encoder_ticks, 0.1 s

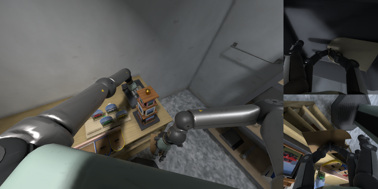R joints 76 31 -109 133 -63 -28 1, 285 -54 91, -1 23 -97, -100 -5 0, 0, tips 0 -11 143, 23 78 145, 0 7 144, -23 78 146. L joints 74 5 -140 15 -31 55 -5, 717 185 34, 2 -34 -94, 80 57 -19, 2, tips 0 6 142, 23 -78 145, 0 -13 145, -23 -89 140. Torso joints 822. Base. Head 11 50. Camera 131 15 744, 63 13 -77, 19 -98 0
2911,2405,805,3560,1328,1727,2056,0,0,-11,143,23,78,145,0,7,144,-23,78,146,2892,2104,454,2224,1695,2675,1996,2,0,6,142,23,-78,145,0,-13,145,-23,-89,140,822,0,0,2048,2176,2617

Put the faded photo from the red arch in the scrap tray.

2912,2405,805,3560,1328,1727,2056,0,0,-1,138,23,78,145,0,-11,134,-23,77,146,2914,2116,492,2255,1642,2649,1951,28,0,26,144,23,-92,137,0,-26,145,-23,-96,135,822,0,0,2048,2176,2617
